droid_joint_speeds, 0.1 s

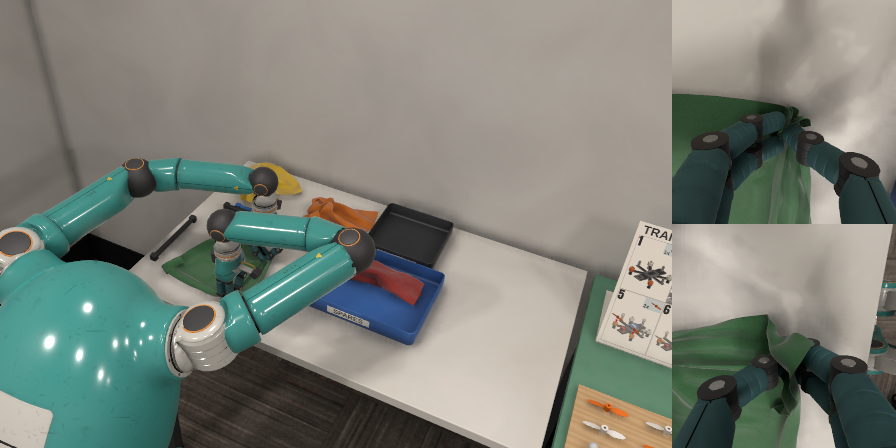R joints 129 68 -82 139 96 -82 -81, 369 -116 29, 10 0 -100, -100 0 -10, 0, tips 0 -2 146, 12 1 146, -12 4 148. L joints 127 22 -77 66 -85 90 -18, 540 -106 17, 1 -1 -100, 1 -100 1, 0, tips 0 8 146, 12 -7 147, -12 -7 147. Torso joints 315. Base. Camera -546 -745 1163, 71 29 -64, 42 -91 5

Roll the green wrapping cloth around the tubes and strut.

[0.00, 0.00, 0.00, 0.00, 0.00, 0.00, 0.00, 1.00, 0.000, 0.000, 0.000, 0.000, 0.000, 0.000, 0.000, 0.000, 0.000, 0.00, 0.00, 0.00, 0.00, 0.00, 0.00, 0.00, 1.00, 0.000, 0.000, 0.000, 0.000, 0.000, 0.000, 0.000, 0.016, 0.001, 0.000, 0.000, 0.000, 0.00]
